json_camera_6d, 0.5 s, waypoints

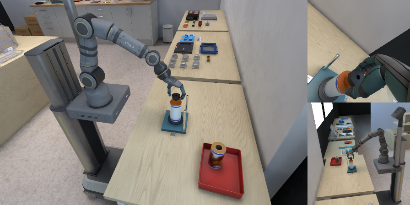R 108 -33 865, 5 77 63, 90 24 -37, 46, tips 13 10 105, 18 68 106, 4 68 106. Base. Camera 708, -6 -78 -63
{"arm": {"position": [0.108, -0.033, 0.865], "rotation": [0.441, -0.585, 0.681, 0.896, 0.242, -0.372], "gripper": 0.046, "thumb": [0.013, 0.010, 0.105], "index": [0.018, 0.068, 0.106], "middle": [0.004, 0.068, 0.106]}, "base": [0.000, 0.000, 0.000]}

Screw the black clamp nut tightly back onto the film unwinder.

{"arm": {"position": [0.108, -0.033, 0.864], "rotation": [-0.340, -0.572, 0.746, 0.939, -0.255, 0.232], "gripper": 0.045, "thumb": [0.013, 0.010, 0.105], "index": [0.018, 0.068, 0.106], "middle": [0.004, 0.068, 0.106]}, "base": [0.000, 0.000, 0.000]}
